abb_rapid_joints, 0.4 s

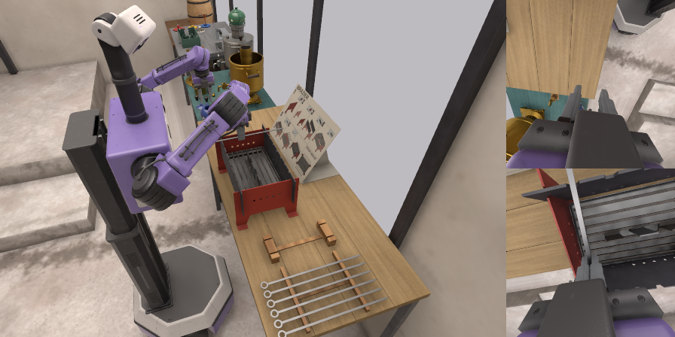R joints 122 -16 62 75 -25 -79 98, 413 159 201, 0 0 -100, -1 -100 0, 6. L joints 138 114 61 125 -35 -149 -16, 325 473 232, 0 0 -100, -100 1 0, 35. Torso joints 737. Base. Camera 163 -889 991, 20 71 -67, 95 -30 -3
T_ROB_R: MoveAbsJ [121.7,-16.5,61.5,75.4,-25.0,-79.2,98.0], vmax, fine, tool0;
T_ROB_R: g_MoveTo 5.9;
T_ROB_L: MoveAbsJ [138.0,114.1,60.9,124.7,-35.1,-148.8,-15.7], vmax, fine, tool0;
T_ROB_L: g_MoveTo 34.7;
Set_torso [737.0];
Set_base [0.0,0.0,0.0];

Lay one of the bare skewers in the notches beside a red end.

T_ROB_R: MoveAbsJ [121.1,-16.7,60.9,75.5,-25.6,-78.1,97.6], vmax, fine, tool0;
T_ROB_R: g_MoveTo 20.9;
T_ROB_L: MoveAbsJ [138.1,114.1,60.8,124.6,-35.1,-148.7,-15.8], vmax, fine, tool0;
